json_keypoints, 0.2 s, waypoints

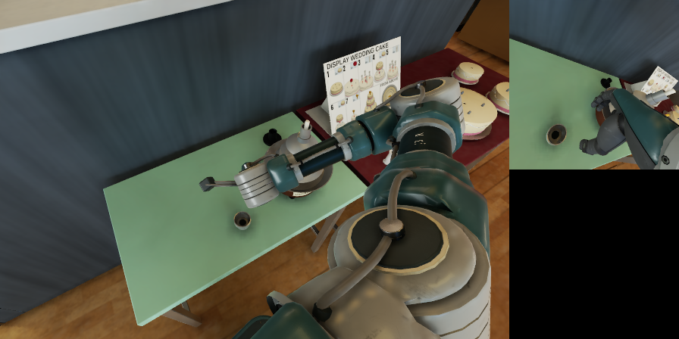R 389 -278 185, 1 1 -100, 76 -65 0, 67, tips 15 6 124, 24 88 125, 6 88 125, -10 41 66, -22 39 59. Base. Head -41 54. Camera 107 -53 784, 44 -38 -81, -65 -76 0
{"arm": {"points": [388.3, -279.0, 304.7, 355.8, -249.7, 184.8, 422.1, -306.4, 184.7], "thumb": [15.1, 5.6, 124.4], "index": [23.8, 87.7, 125.4], "middle": [6.3, 87.9, 125.3], "ring": [-9.9, 40.6, 66.4], "little": [-21.6, 38.9, 59.5]}, "base": [0.0, 0.0, 0.000], "head": [-0.714, 0.941]}

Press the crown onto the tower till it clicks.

{"arm": {"points": [386.7, -245.2, 198.7, 353.4, -216.9, 78.7, 419.7, -273.5, 78.6], "thumb": [15.5, 6.3, 124.3], "index": [23.8, 87.8, 125.4], "middle": [6.3, 88.1, 125.3], "little": [-21.4, 38.8, 59.5]}, "base": [0.0, -0.4, 0.000]}
